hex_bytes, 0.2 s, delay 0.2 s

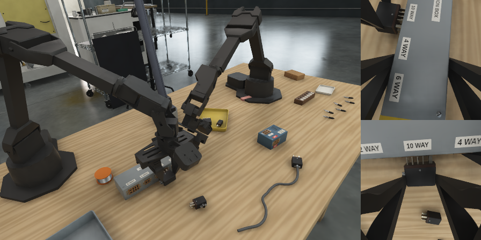R -64 425 421, -2 100 -2, 79 3 61, 38. L -55 437 510, -46 77 -44, -69 1 72, 62. Camera 464, -4 52 86, 100 7 0

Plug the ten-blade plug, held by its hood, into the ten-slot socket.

8107FE8008008008007F780280680180080080022B
